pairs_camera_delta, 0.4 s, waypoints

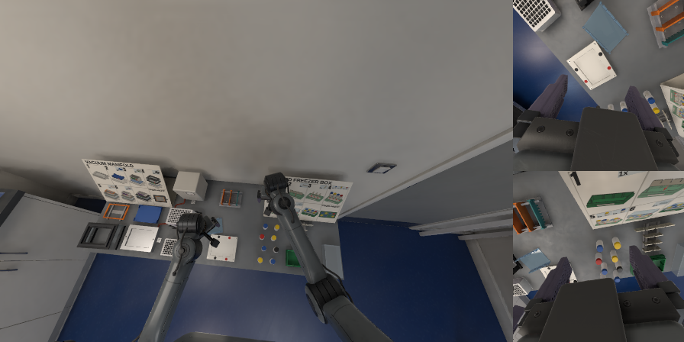R 67 137 797, 0 45 89, 100 8 -4, 94. L -217 271 757, 0 45 89, 75 -59 29, 94. Base. Camera 1039, 0 -45 -89

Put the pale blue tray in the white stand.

R: position x=+0 y=+0 z=+0 | L: position x=-17 y=-6 z=+44 rotation rx=+0.3 ry=-11.4 rz=-22.0
